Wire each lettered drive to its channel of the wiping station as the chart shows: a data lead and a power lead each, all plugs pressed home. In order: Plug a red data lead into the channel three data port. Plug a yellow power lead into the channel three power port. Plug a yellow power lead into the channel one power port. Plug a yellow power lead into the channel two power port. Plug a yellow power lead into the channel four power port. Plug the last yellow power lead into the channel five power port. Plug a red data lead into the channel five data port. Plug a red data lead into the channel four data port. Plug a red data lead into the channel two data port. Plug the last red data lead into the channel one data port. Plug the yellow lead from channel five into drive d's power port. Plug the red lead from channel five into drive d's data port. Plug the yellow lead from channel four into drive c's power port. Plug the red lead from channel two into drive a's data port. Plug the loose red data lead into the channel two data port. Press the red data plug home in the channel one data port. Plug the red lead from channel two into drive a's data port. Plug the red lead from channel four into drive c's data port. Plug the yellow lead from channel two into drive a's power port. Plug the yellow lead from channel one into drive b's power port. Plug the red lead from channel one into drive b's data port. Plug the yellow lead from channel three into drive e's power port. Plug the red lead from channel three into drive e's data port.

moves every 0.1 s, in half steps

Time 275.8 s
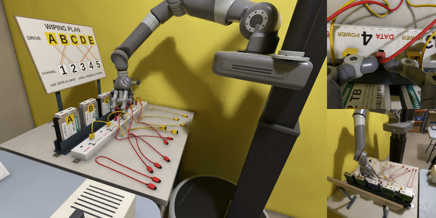C523 R452591474511599497472500404007t500483659i530595676m500513660r470599675e515454476

hold
hold
hold
hold
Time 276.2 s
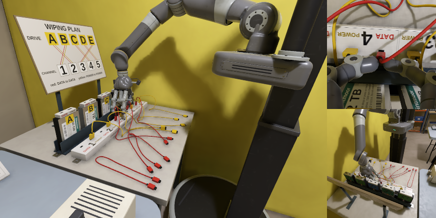C523 R452591474511599497472500404007t500483659i530595676m500513660r470599675e515454476

hold
hold
R504506499503498503500
R504512500504496505500
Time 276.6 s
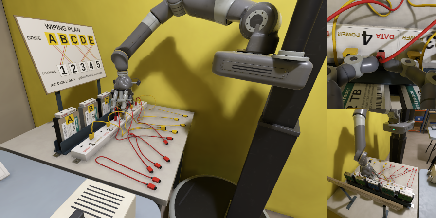C523 R452592474510599498473501404007t500483659i530595676m500513660r470599675e515454476

R502510499503498503500
R500508500501500502500
hold
R500502500
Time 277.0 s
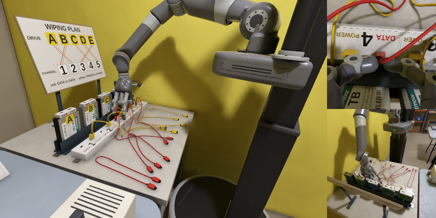C523 R452594474509600499474502404007t500483659i530595676m500513660r470599675e515454476

hold
hold
R498502501
R498504501
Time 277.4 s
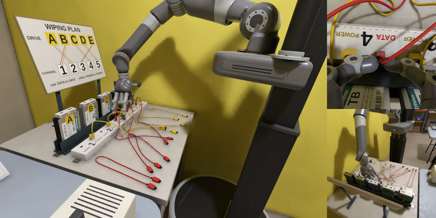C523 R452594474509600499474502404007t500483659i530595676m500513660r470599675e515454476

R498504501
R498504501
R498506501
R498506501
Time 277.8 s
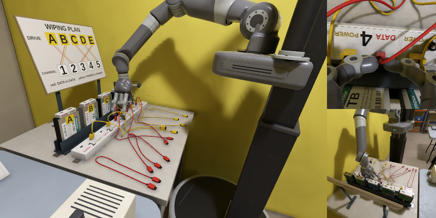C523 R452595474509600499474502404007t500483659i530595676m500513660r470599675e514455475

R498508501
R499512498
R501514497
R503516497
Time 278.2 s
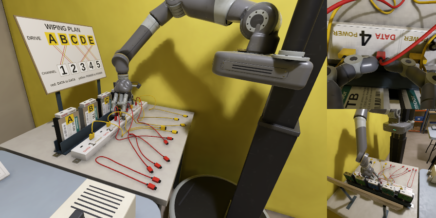C523 R451596473508600499474502404007t500483659i530595676m500513660r470599675e514456475

R504520499
R506522498
hold
hold
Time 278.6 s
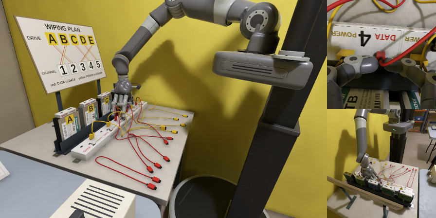C523 R451597473508600500474502404007t500483658i530595676m500513660r470599675e514457475

hold
R504506499
R502500499
Rt500510494i500507496m500486491r500506496
Rt500503497i500517491m500496496r500518489
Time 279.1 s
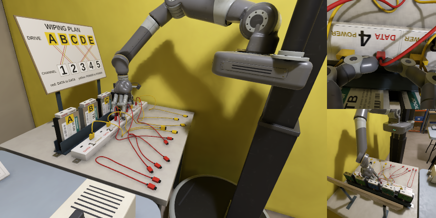C523 R451597473509600499474502404007t500483659i530595676m500513661r470599675e514457475

Rt500498499i500522487m500504499r500519488
R502500499t500497499i500519487m500505500r500515489
Rt500497500i500511491m500505501r500508493
Rt500497500i500508493m500504501r500505496
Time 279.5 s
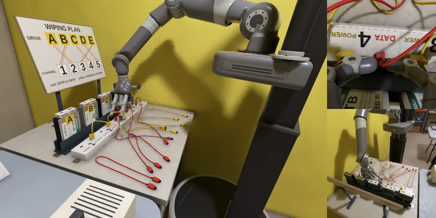C523 R451597473509600499474501404013t500481658i530619661m500517660r470618663e514457475

hold
Rm500502500
Rr500505496
Rr500504496
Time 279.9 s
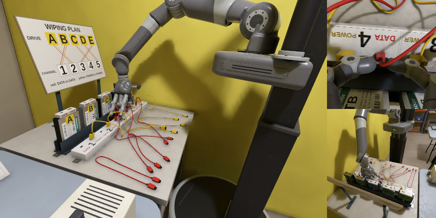C523 R451597473509600499474501404016t500479657i530624657m500519660r470622660e514457475

hold
hold
R500490500t500496501m500504501
R500476500t500495501
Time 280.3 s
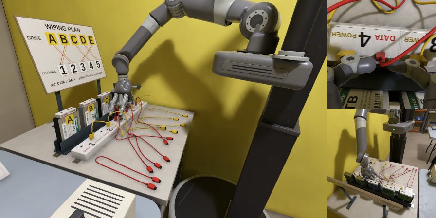C523 R451597473509600499474501404017t500479657i530624657m500519660r470625657e514456475

R502454499m500504500e513468506
R507440495
R516436481500504500500t500501500m500500499
R525444460499508498500m500498500
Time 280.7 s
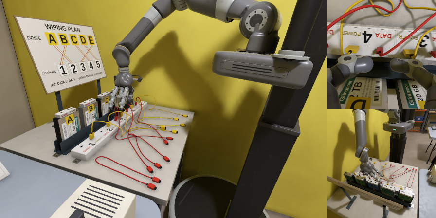C523 R453584471508600499473501404025t500475658i530624657m500523660r470625657e518446475

R528468429497516499500
R528496401496524500500
R529508388495526498500
R529508386496526500500
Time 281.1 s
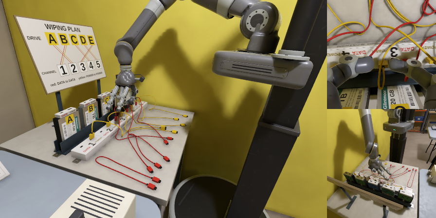C523 R459581455508600496460500408022t500476658i530624657m500521660r470625657e517437469

R528506390496524500500
R527506399496522500500
R520506426496518501500
R512504454496512501500e496498489
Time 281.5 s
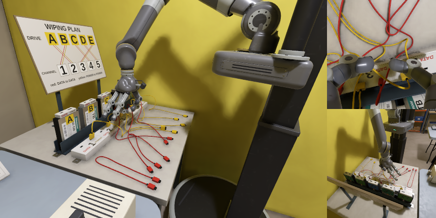C523 R465583430506599492443497418021t500477658i530624657m500521660r470625657e513433460

R507502480
R503500497
hold
hold
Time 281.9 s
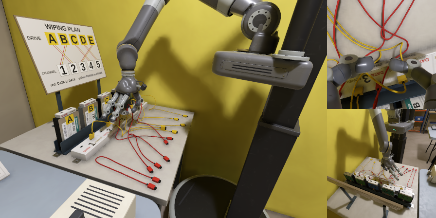C523 R466583427506599491441496420021t500477658i530624657m500521660r470625657e513434460

R503502492500490500500
R507504484500478500500
R514506471501460502500
R520508458501444502500
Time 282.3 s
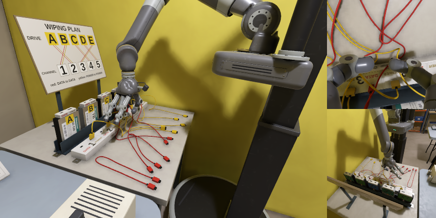C523 R468584424507599492456496410021t500477658i530624657m500521660r470625657e512434458

R523510450501436502500
R523510450501432502500
R525510449499430503500
R525510449499432503500
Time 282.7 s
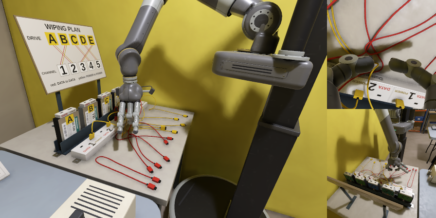C523 R473586413509600496507496400021t500477658i530624657m500521660r470625657e508435452

R525510449499432503500
R525510449499432503500
R525510449499432503500
R525510449498432501500e485510473
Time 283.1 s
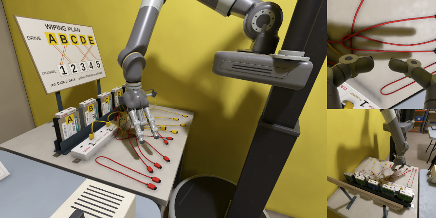C523 R478588403508600499552495414021t500477658i530624657m500521660r470625657e505436444

R525510449496432501500e487514477
R526510451496432501500
R525510449498432501500
R525510449498434501500
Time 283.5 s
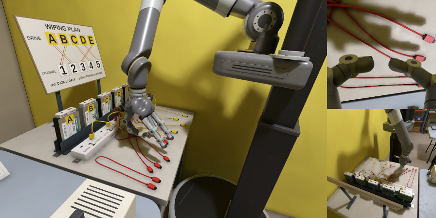C523 R484591390507600502591495459021t500477658i530624657m500521660r470625657e502438438

R525510449496432501500
R525510449496432500500
R525510449497432499500
R523510450497434499500
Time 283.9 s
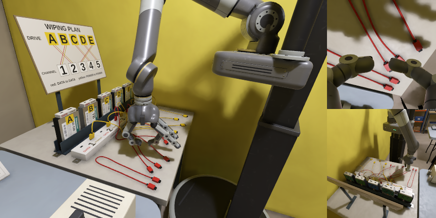C523 R490593379506600502599494512021t500477658i530624657m500521660r470625657e499441429

R524510452497436499500
R522510457497440499500e491514467
R517506467499456498500e494512479
R510504481500474500500
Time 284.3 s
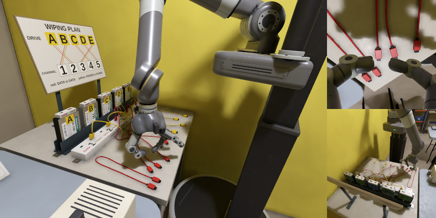C523 R495595369505600504584493554021t500477658i530624657m500521660r470625657e498444421

R505502492498488501500
hold
hold
hold
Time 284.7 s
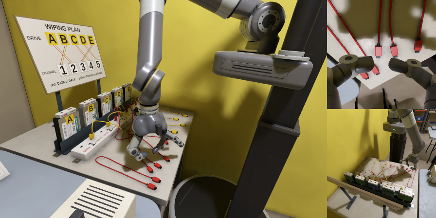C523 R495595368505600503581494558021t500477658i530624657m500521660r470625657e498444420

R500508500500504500500
R500518500500510500500
R498534501500518500500
R498546501500524500500
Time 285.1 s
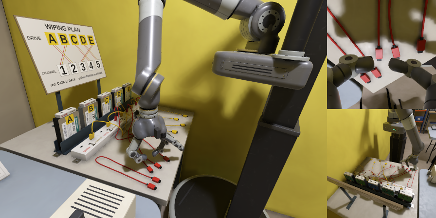C523 R495600368505600503585494552021t500477658i530624657m500521660r470625657e496447419

R498548501500526500500
R498544501500522500500
R500530500500512500500
R500516500
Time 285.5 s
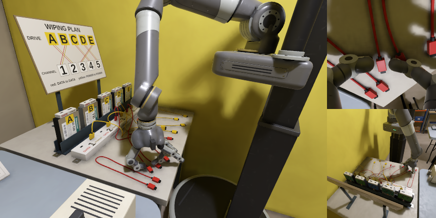C523 R495609368506600502592493538021t500477658i530624657m500521660r470625657e494455418

hold
hold
hold
hold
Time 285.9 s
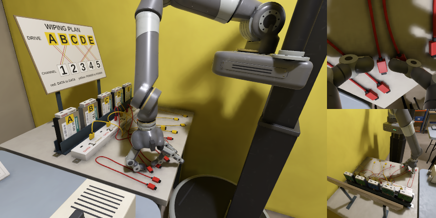C523 R495609368506600502592493538021t500477658i530624657m500521659r470625657e494456417

hold
hold
R502504499
R504504499t500504500m500497501
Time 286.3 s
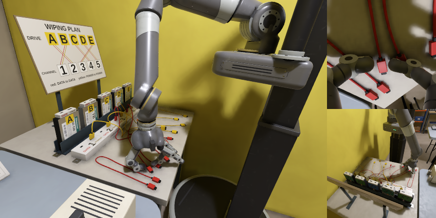C523 R495610368506600502592493538021t500477658i530624657m500521659r470625657e494456417

R504504499m500496501
Rt500504499m500497501
Rt500504499m500496501
Rt500504500m500496501
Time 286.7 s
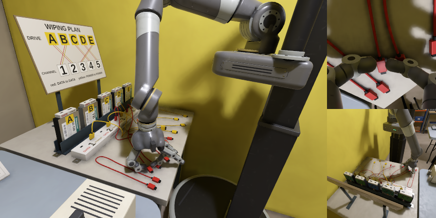C523 R495610368506600502592493538012t500481658i530624657m500516659r470625657e494456417

Rt500504500m500496501
Rt500501499m500497499r500499501
Rt500505496i500494505m500490494r500494505
Rt500509494i500493506m500484490r500493506
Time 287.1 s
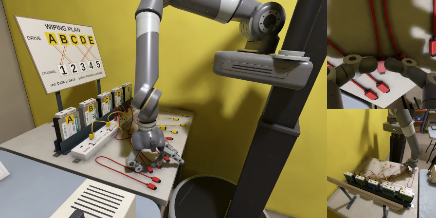C523 R495610368506600502592493538009t500482658i530623658m500514660r470623658e494456417

Ri500492506r500492506
R501500502t500511494i500492506m500482490r500492506
R501490502i500492506r500492506
R501474502i500492505r500492505
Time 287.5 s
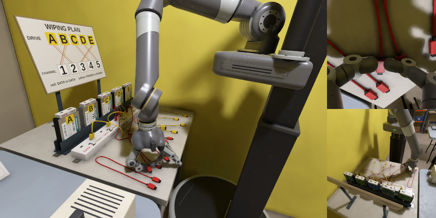C523 R495610368506600502592494538008t500482658i530614665m500513659r470614665e494455417

R498452501i500492505r500492505
R498440501i500492505r500492505
R499448503i500492505r500492505e512462519
R499466503i500492505r500492504e508478516
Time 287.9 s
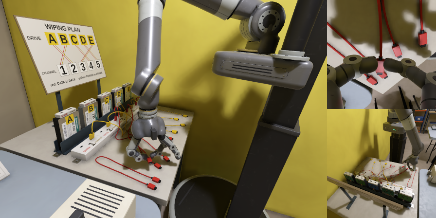C523 R495598368506600502592494538008t500482658i530603672m500513659r470603672e497446420

R500484500i500494503r500492504e505490507
Re501498502
hold
Ri500498501r500498501
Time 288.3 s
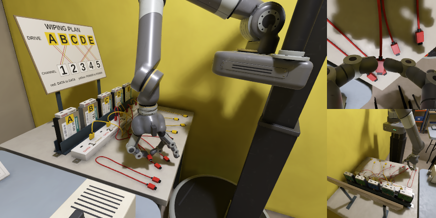C523 R495596368506600502592494538008t500482658i530597676m500513659r470596676e497445421

R498500501500502500500
R490496506500510500500
R478490515502522499500
R460482529502540499500
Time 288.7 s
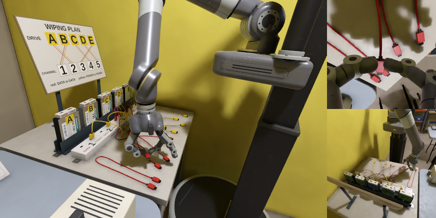C523 R492595370506600502595493530008t500482658i530595676m500513659r470595676e498444423

R444474539502556499500
R436470546501566497500
R433468550503570497500
R432470550503570497500
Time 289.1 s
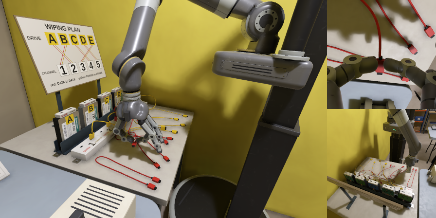C523 R479588380509600500598492481008t500482658i530595676m500513659r470595676e500442434

R431474548501568497500e510502548
R432480550501568497500
R432486550500570496500
R433492548499570496500
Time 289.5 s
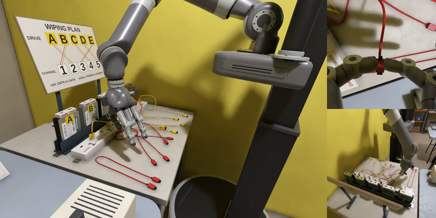C523 R463584390511599496573489433008t500482658i530595676m500513659r470595676e502443443

R433498550499568498500
R432502552501568497500
R433506550499568498500
R433508548497568499500
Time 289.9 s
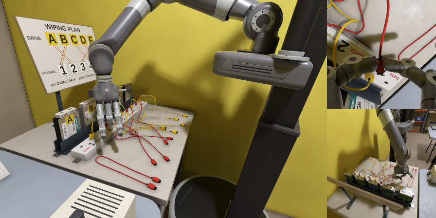C523 R448584401509599490528488405008t500482658i530595676m500513659r470595676e502447448

R437508548499566496500
R456512536496554491500
R485520517493538483500
R524528495490514469500
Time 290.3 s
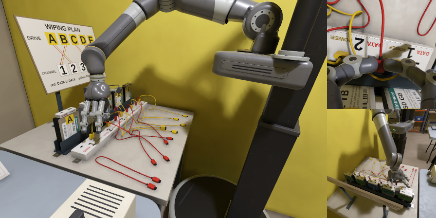C523 R439587409512598483485485402008t500482658i530595676m500513659r470595676e500456450

R555534476487492460500
R563544469487486462500
R553548475490488468500
R527546487495492481500
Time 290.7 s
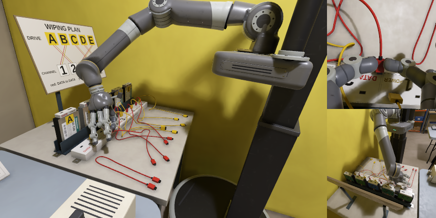C523 R451596403540589476487480403007t500482658i530595676m500513659r470595676e496472446

R500538500
R486516503503504507500
R483494505508510514500t500513493m500482489e506476521
R483482507510512520500e508454525
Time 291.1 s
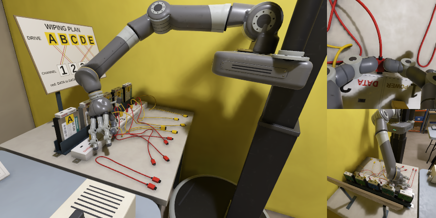C523 R450600404538590477485481403007t500482658i530595676m500513659r470595676e496476446

R481484507511512523500
R480486508514512525500
R481484507514512525500
R486482503511512522500
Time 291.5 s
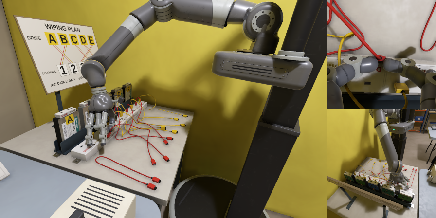C523 R446598405521596483479487403007t500482659i530595676m500512659r470595676e498463448

R488480502508508516500
R484480508507504508500
R479480517507502502500
R470486527510504498500
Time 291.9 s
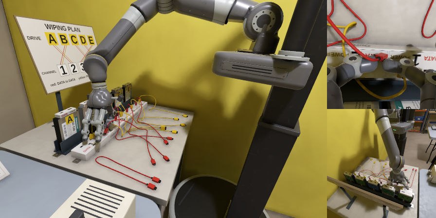C523 R442593407511599489475492404006t500481660i530595676m500511657r470595676e498456446

R461490532513504499500
R467496526511504500500t500515490m500484493
R481498516508502499500
R492498507
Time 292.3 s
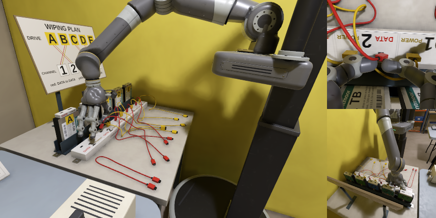C523 R435592413512599495472499404005t500481661i530595676m500510657r470595676e497458441

hold
hold
hold
Rt500513492i500499500m500487495r500499500
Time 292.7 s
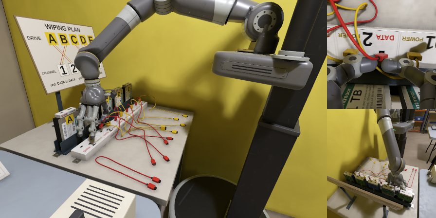C523 R434591413512599497472500404005t500481661i530595676m500510657r470595676e497458441

Rt500512492m500489496
Rt500511493m500490497
Rm500491497
hold
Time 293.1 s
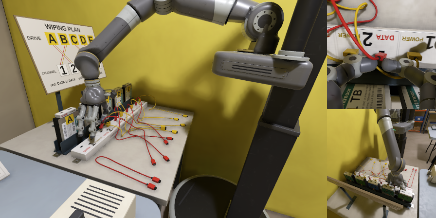C523 R434591413512599497472500404006t500481661i530594677m500510659r470594676e497458441

Rm500491496
Rt500510494m500491496
hold
Rt500509494m500492496
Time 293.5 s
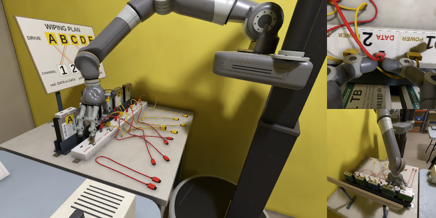C523 R434591413512599497472500404006t500482661i530594677m500511660r470594676e497458441

hold
Rt500508495m500493497
hold
Ri500501499m500493497r500502500
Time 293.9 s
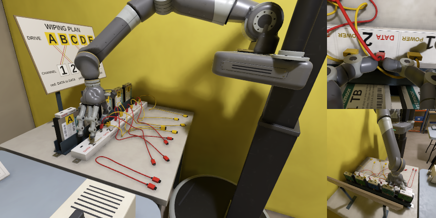C523 R434591413512599497472500404007t500482660i530594677m500512661r470594676e497458441

Rt500507496i500503499r500503499
Ri500504498m500493496r500503499
Rr500503498
R498506501500502496500i500502499
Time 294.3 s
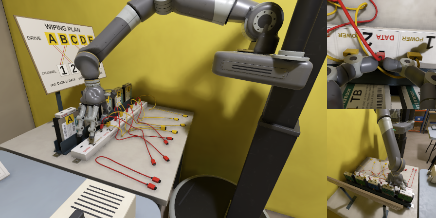C523 R434591413512599497472500404007t500482660i530598675m500512661r470597675e497458441

R497512499501502491500
R497512497
R497508499
R500504500
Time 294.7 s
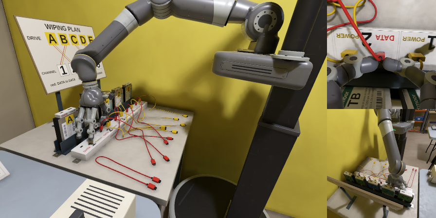C523 R434594413516599497471501404007t500482660i530599674m500512661r470599674e495462439

hold
hold
hold
R500500500
R500502500
